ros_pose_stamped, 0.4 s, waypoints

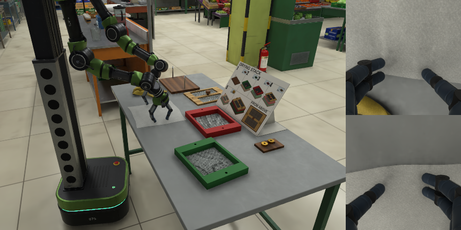R 487 -268 27, -4 -1 -100, -98 -21 4, 56, tips 0 -37 146, 12 36 146, -12 36 146. L 453 -38 26, 3 1 -100, -98 -21 -3, 55, tips 0 37 146, 12 -36 146, -12 -36 146. Base. Camera 417 -1609 746, 9 88 -46, 99 -11 -1
right_pose: {position: {x: 0.4867, y: -0.2681, z: 0.0267}, orientation: {x: 0.777, y: -0.630, z: -0.012, w: 0.014}}
right_gripper: {position: 0.0559}
right_thumb: {thumb_x: 0.0000, thumb_y: -0.0371, thumb_z: 0.1455}
right_index: {index_x: 0.0115, index_y: 0.0359, index_z: 0.1462}
right_middle: {middle_x: -0.0115, middle_y: 0.0359, middle_z: 0.1462}
left_pose: {position: {x: 0.4526, y: -0.0382, z: 0.0258}, orientation: {x: -0.777, y: 0.629, z: -0.011, w: 0.014}}
left_gripper: {position: 0.0554}
left_thumb: {thumb_x: 0.0000, thumb_y: 0.0368, thumb_z: 0.1457}
left_index: {index_x: 0.0115, index_y: -0.0357, index_z: 0.1464}
left_middle: {middle_x: -0.0115, middle_y: -0.0357, middle_z: 0.1464}
base: {forward: 0.0000, left: 0.0000, turn_left: 0.000}

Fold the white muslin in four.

right_pose: {position: {x: 0.4855, y: -0.2688, z: 0.0175}, orientation: {x: 0.776, y: -0.630, z: -0.011, w: 0.013}}
right_gripper: {position: 0.0562}
right_thumb: {thumb_x: 0.0000, thumb_y: -0.0374, thumb_z: 0.1455}
right_index: {index_x: 0.0115, index_y: 0.0362, index_z: 0.1462}
right_middle: {middle_x: -0.0115, middle_y: 0.0362, middle_z: 0.1462}
left_pose: {position: {x: 0.4516, y: -0.0381, z: 0.0169}, orientation: {x: -0.777, y: 0.630, z: -0.012, w: 0.014}}
left_gripper: {position: 0.0553}
left_thumb: {thumb_x: 0.0000, thumb_y: 0.0379, thumb_z: 0.1455}
left_index: {index_x: 0.0115, index_y: -0.0354, index_z: 0.1465}
left_middle: {middle_x: -0.0115, middle_y: -0.0354, middle_z: 0.1465}
base: {forward: 0.0001, left: 0.0002, turn_left: 0.000}
